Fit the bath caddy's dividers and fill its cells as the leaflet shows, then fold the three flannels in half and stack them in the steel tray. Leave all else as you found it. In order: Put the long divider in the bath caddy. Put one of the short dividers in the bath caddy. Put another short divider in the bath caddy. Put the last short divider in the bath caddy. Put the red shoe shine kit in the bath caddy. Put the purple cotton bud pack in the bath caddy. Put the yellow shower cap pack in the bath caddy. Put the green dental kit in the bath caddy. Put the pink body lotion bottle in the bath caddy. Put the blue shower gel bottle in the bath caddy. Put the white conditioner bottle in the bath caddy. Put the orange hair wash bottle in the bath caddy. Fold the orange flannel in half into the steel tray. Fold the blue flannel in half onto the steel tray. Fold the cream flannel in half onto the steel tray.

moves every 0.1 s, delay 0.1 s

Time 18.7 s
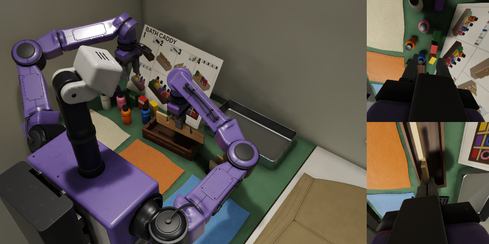C545 R497738483500600500556500583007e540701413 L449719535500600500566500575045e374671499

R486503509e488503511
R483504511e486504512
R482507511e485506512
R484511510
R490512506
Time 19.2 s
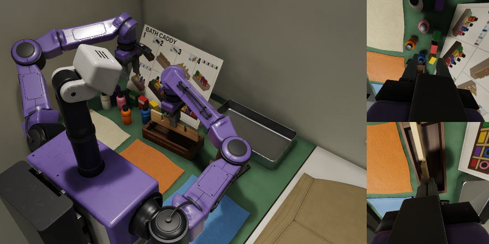C545 R491740487500600500556500583007e535702417 L449719535500600500566500575045e374671499

R495510503
R499507500
R500503499500500500500
hold
hold
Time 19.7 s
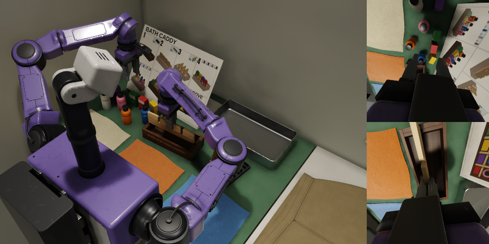C545 R488744489500600500556500583007e533704419 L449719535500600500566500575045e374671499

R500500500
R500502500
R500504501
R500506501
R500507500
R500507500
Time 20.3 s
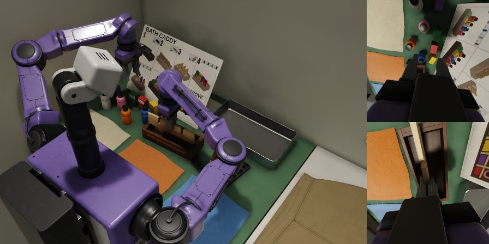C545 R488745489500600500556500583007e532705419 L449719535500600500566500575045e374671499

R500506499
R500507500
R499508500e498507501
R500500501500500500500
R498497500
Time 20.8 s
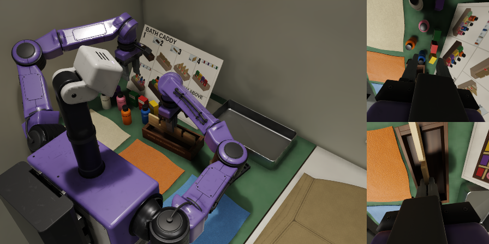C545 R489748489499600501556500583007e533707419 L449719535500600500566500575045e374671499

hold
hold
R501499500
hold
R500500500499500499500
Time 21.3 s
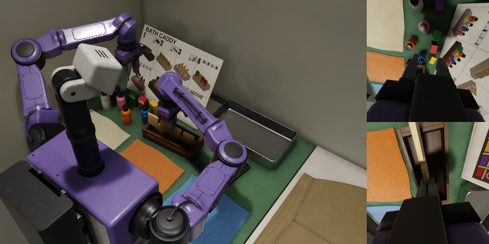C545 R488747489499600501556500583007e533707419 L449719535500600500566500575045e373670499

R500499500
R500497499498500498500
R501496499498500497500
R501495499497500496500
R501495499498500496500
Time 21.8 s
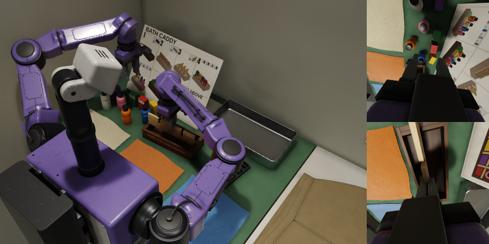C545 R488746489502600498556500583007e532705420 L449719535500600500566500575045e374670499

R501495500498500497500
hold
hold
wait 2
R500501499
R500502499
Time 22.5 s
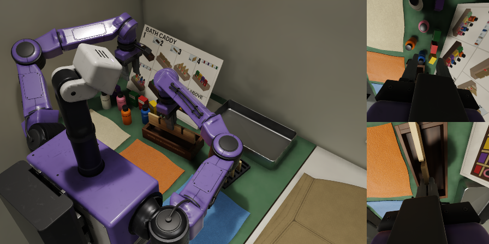C545 R489745489506600496556500583007e530702421 L449719535500600500566500575045e374670499

R500503499
R500503500500500501500
R500504500
R500504500
R500504500
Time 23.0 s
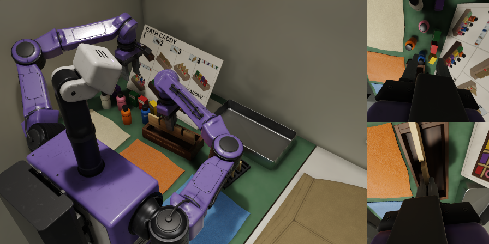C545 R489746489505600496556501583007e530703421 L449719535500600500566500575045e374670499

R500504500
R500506500
R500508500
R499498500
hold
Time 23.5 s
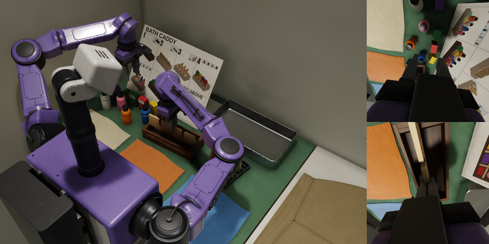C545 R489748489504600496556501583007e531704420 L449719535500600500566500575045e374670499

hold
hold
hold
hold
hold
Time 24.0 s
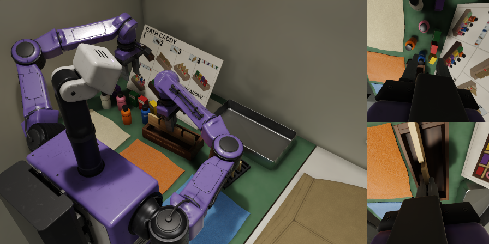C545 R489747489505600496556501583007e530703421 L449719535500600500566500575045e373670499

R501500499
hold
R502500498
hold
R501500499
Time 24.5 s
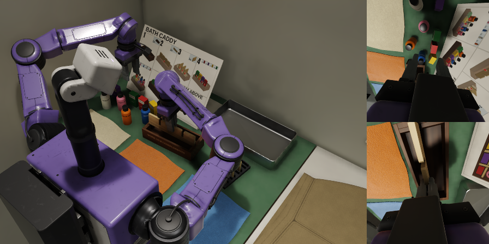C545 R489747488505600496556501583007e531703420 L449719535500600500566500575045e374670499

hold
R500501500499500499500
R500501500499500498500
R500501500499500498500
R500501500499500498500
R499502500499500498500
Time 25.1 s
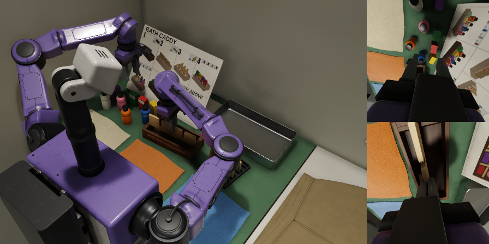C545 R489747488506600495556501583007e530703421 L449719535500600500566500575045e374670499

R499503500499500498500
R499503500
R500504500
R500504500
R500505500
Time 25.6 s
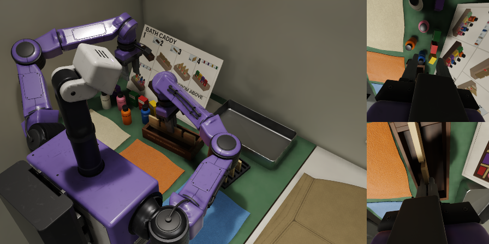C545 R489749489509599494556500583007e529702421 L449719535500600500566500575045e374670499

R500506500
R500506499
R500506499
R500506499e501507500
R500507500
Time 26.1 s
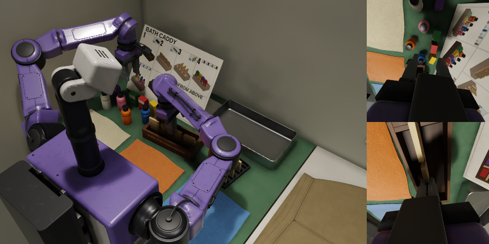C545 R489751488509599494556500583007e529704421 L449719535500600500566500575045e374670499

R500507500
R500506500
R500506500
R500506500
R500506499
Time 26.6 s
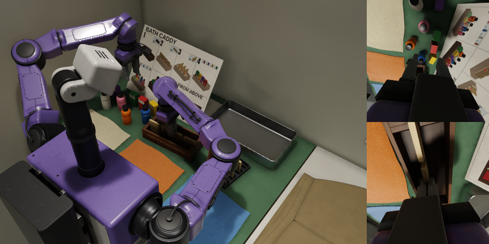C545 R489755489509599494556500583007e529707421 L449719535500600500566500575045e374671499

R500505499
R500500500500500500500
hold
hold
hold
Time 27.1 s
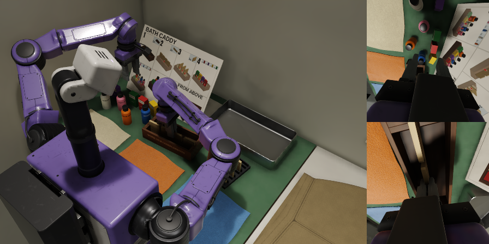C545 R489755489509599494556500583007e529707421 L449719535500600500566500575045e374671499

hold
hold
R500501499
R500502499
R500503499
hold
hold
R500504500
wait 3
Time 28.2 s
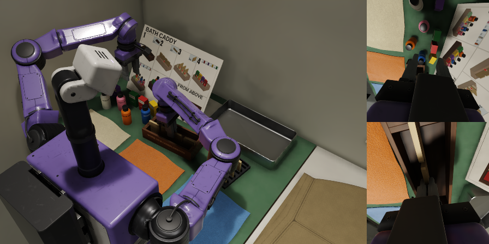C545 R489755489509599494556500583007e529707421 L449719535500600500566500575045e374671499

R500502499
R500501499500500501513
hold
R501500500
R501499500
hold
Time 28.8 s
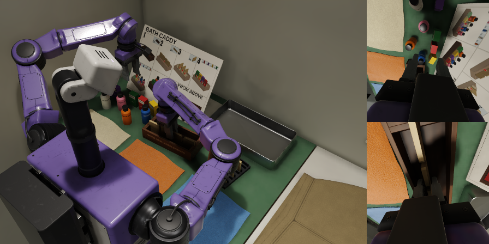C545 R489756488508599494556500583020e530707421 L449719535500600500566500575045e374671499

hold
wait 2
R500492500
R500483500
R500472499e500483499
R504467497e501480499
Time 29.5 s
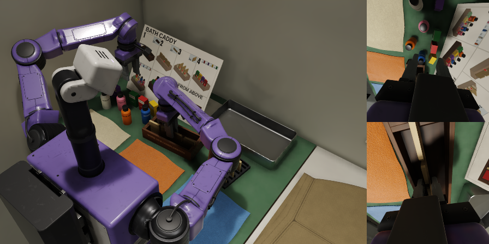C545 R489753488508599494556500583020e530705421 L449719535500600500566500575045e374671499

R516471491500502500500e512484491
R529479483501504501500e525489482
R540491476501505502500e535497473
R545496473501506502500e539501465
R547500472501506502500e537503463
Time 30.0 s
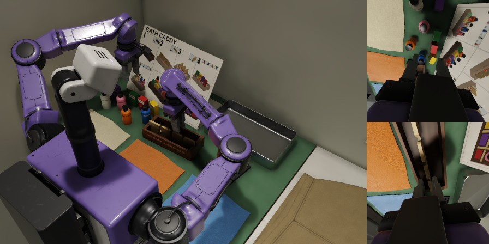C545 R498742483507600495559500581020e537699415 L449719535500600500566500575045e374671499

R546501472501506502500e533505463
R546501472501506501500e531506460
R547501472501506501500e527505460
R548500472501506502500e524507460
R547501472501505502500
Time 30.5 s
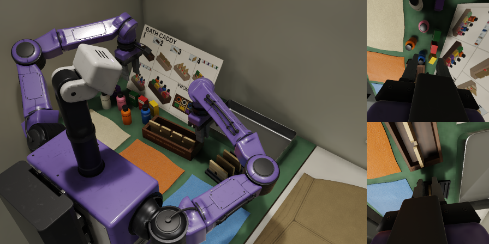C545 R519742470504600497566499575020e553701397 L449719535500600500566500575045e374670499

R547501472501505502500
R546502472501506501500
R542506475501505501500e512509464
R535511479500504501500e508511470
R521514487e504511482
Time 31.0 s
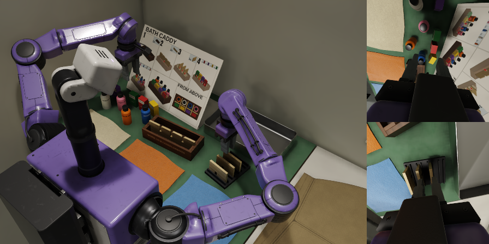C545 R540742457501600500573499569020e561704378 L449719535500600500566500575045e374670499

R509514495e502508491
R501509499500501500500e500507498
Re500505499
hold
hold
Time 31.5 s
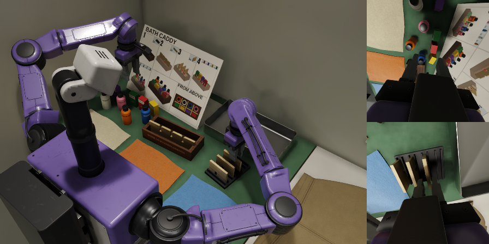C545 R545747454500600500574500567020e562708373 L449719535500600500566500575045e374670499

hold
R500505501
R500511501
R500518500
R501521500
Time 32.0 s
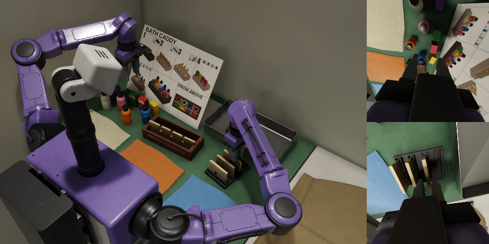C545 R545749454500600500574500567020e562709373 L449719535500600500566500575045e374670499

R500519500
R500515500
R500508500
hold
hold
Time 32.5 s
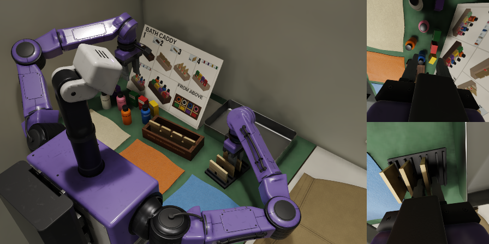C545 R546757454500600500574500567020e561712372 L449719535500600500566500575045e374670499

hold
R500500500500500500480
hold
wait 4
R500500500500500500510
R500500500500500500506
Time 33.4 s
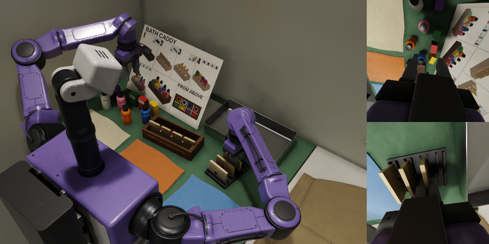C545 R546757454500600500574500567011e561712372 L449719535500600500566500575045e374670499

hold
hold
R500499500
R500498500
R500497500
R500497500
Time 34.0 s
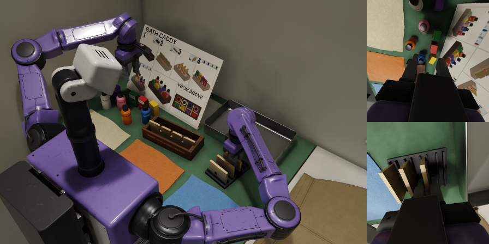C545 R546757454500600500574500567017e561712373 L449719535500600500566500575045e374670499

R500497500
hold
hold
hold
R500500500500500500482
hold
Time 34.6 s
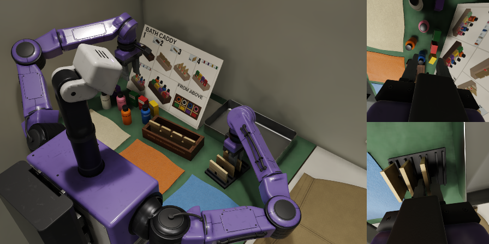C545 R546756454500600500574500567017e561712373 L449719535500600500566500575045e374670499

hold
hold
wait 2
R500493500
R500484500
R500473500e500489503
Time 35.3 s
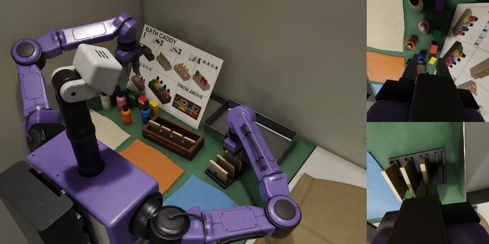C545 R546754454500600500574500567007e561711373 L449719535500600500566500575045e374670499

R499466500
R499462501
R497463502500499500500
R491472506500493500500
R485482510500487500500e496493515
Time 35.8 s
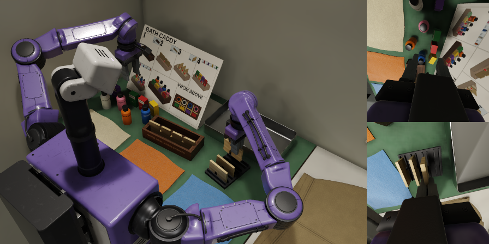C545 R545739455500600500574500568007e561703374 L449719535500600500566500575045e373670499

R480492514500483500500e495502519
R477497516500482500500
R476500517500481500500
R476501517500480500500
R476500517500480500500
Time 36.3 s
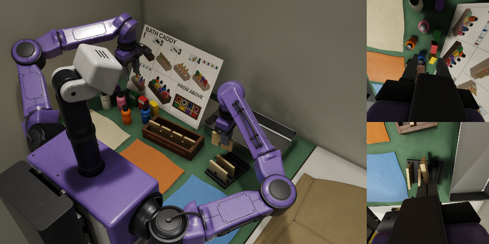C545 R535736462500600499552500585007e559702383 L449719535500600500566500575045e374670499

R475500517500481500500e490507524
R475500517501481500500e489508524
R475500517501481501500
R476500517501481500500
R476500517500481500500
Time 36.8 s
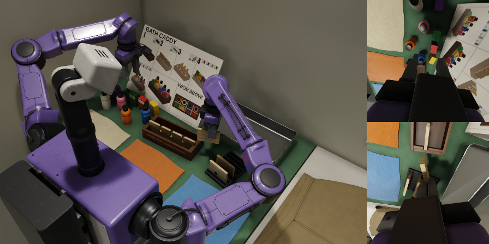C545 R524736470500600500523500597007e554704394 L449719535500600500566500575045e374670499

R475500517500480500500
R475500517500480500500e484506523
R475500517501481500500e484508521
R476500517501481500500e483506521
R476499517500481500500e483501519
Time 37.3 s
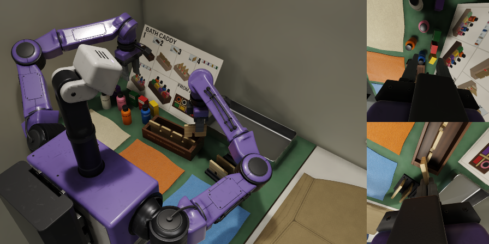C545 R513736478500600500492500600007e548706405 L449719535500600500566500575045e374671499

R476499517500481500500e482499519
R475500517500481500500e482500517
R475500517501481500500
R475500517501481501500
R476500516501481501500
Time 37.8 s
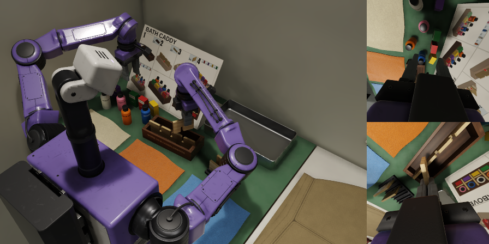C545 R502736486500600499462501592007e539706414 L449719535500600500566500575045e374671499

R476500516500480500500e479497516
R476500517500480500500
R476500517501481500500
R475500517501481500500
R475500516501481500500e475496514
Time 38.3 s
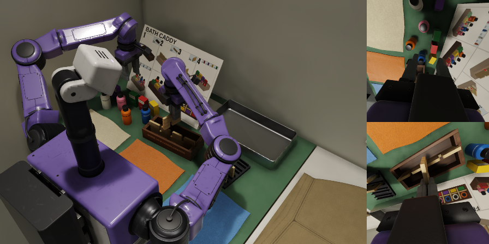C545 R490736494500600499435500576007e528706422 L449719535500600500566500575045e374671499

R476500517501481500500e474491513
R480504515501484500500e479494509
R484509511501487500500e483499508
R491511507500492500500e492505505
R496510503
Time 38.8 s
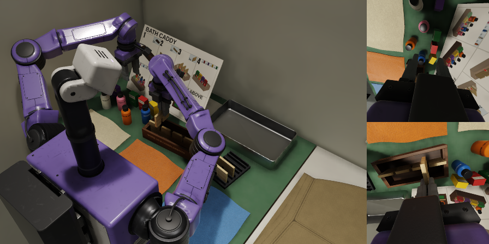C545 R481738501500600500418500557007e517704428 L449719535500600500566500575045e374670499

R499507500
hold
hold
R500500500
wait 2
R500500499
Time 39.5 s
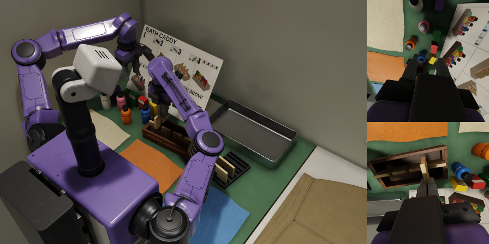C545 R480740501500600499417500555007e516705428 L449719535500600500566500575045e374670499

R501501498
R501502498
R500503499
R500504500
R500505500
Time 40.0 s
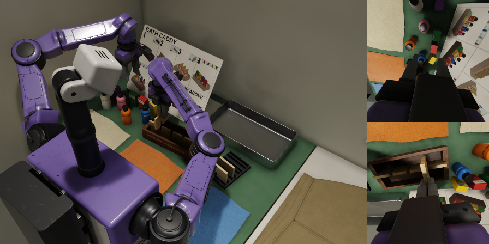C545 R481741501500600500417500555007e517706428 L449719535500600500566500575045e374670499

R500506500
R500506500
R500506500
R500507500
R500507500
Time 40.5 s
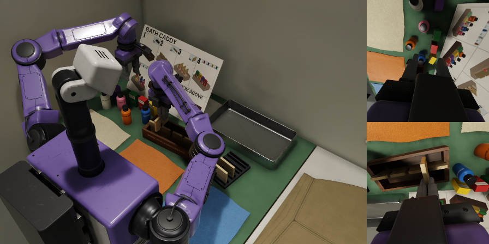C545 R481744501500600500417500555007e517707428 L449719535500600500566500575045e374670499

R500507500
R500506500
R500506499
R501507500
R501507500
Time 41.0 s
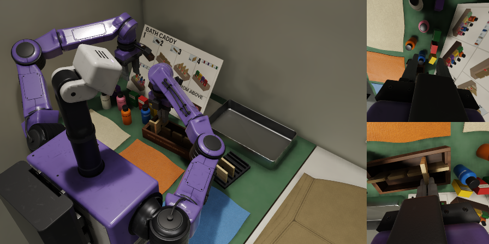C545 R481747501500600500417500555007e517709427 L449719535500600500566500575045e374670499

R500506500
R500506500
R500507500e500507499
R500507500e500507499
R500507500e501506498
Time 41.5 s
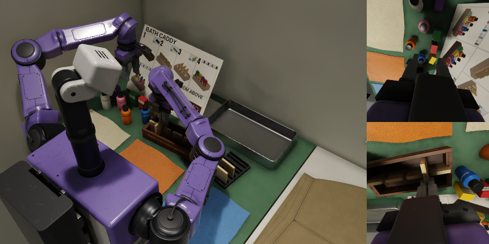C545 R481750501500600499417500555007e517711427 L449719535500600500566500575045e374670499

R500506500e501505498
R501507500
R500507500
R500506500
R500506500501500500500
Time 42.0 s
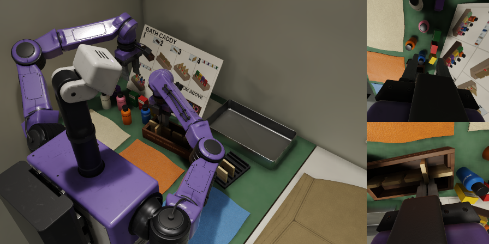C545 R481754501500600499417500555007e517713427 L449719535500600500566500575045e374671499

R501506500
R501507500
R500506500
R500500500
hold
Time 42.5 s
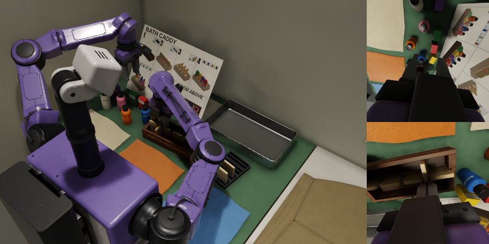C545 R481755501500600501417499555007e518714427 L449719535500600500566500575045e374670499

hold
hold
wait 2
R500500500500500500513
hold
hold
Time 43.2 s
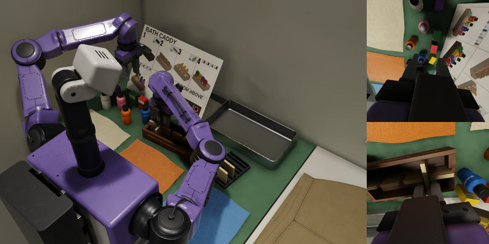C545 R481755501500600500417500555020e518714427 L449719535500600500566500575045e374671499

hold
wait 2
R500492500
R500483500
R501472499
R502466498500501500500e501480501
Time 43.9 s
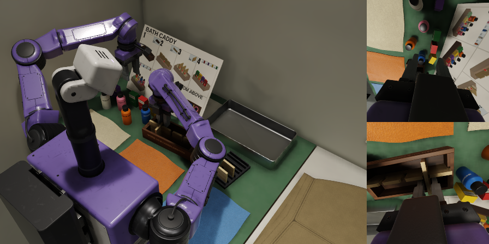C545 R481751501500600500417500555020e518712427 L449719535500600500566500575045e374671499

R508471493499506500500e507484498
R513480488499512500500
R519491484500517500500
R522496481500519500500
R523500480499520500500
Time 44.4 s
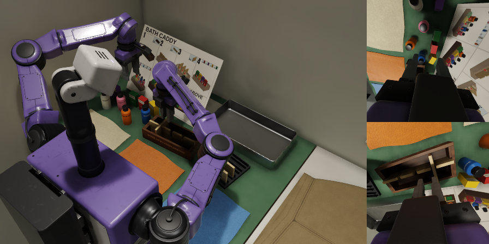C545 R486741496500600501426500568020e523705425 L449719535500600500566500575045e374671499

R523500480499521500500e526497484
R523501480499521500500
R523501479500520501500
R523501479500520500500
R523500479499520500500
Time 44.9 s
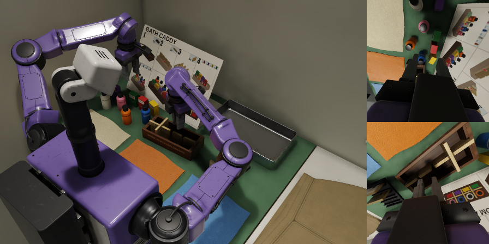C545 R496741487500600501452499588020e536703416 L449719535500600500566500575045e374671499

R523500480499520500500e521494479
R523500480499520500500e521496477
R523501480500521500500e520497477
R523500480500521500500e518496478
R523500479499520500500
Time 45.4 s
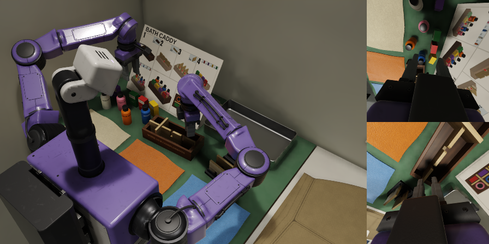C545 R507742477500600501483499599020e546701406 L449719535500600500566500575045e374671499

R522500479499520500500
R522500480499520500500
R523500480500520500500
R523500480500520501500
R523500479499520500500e512497475
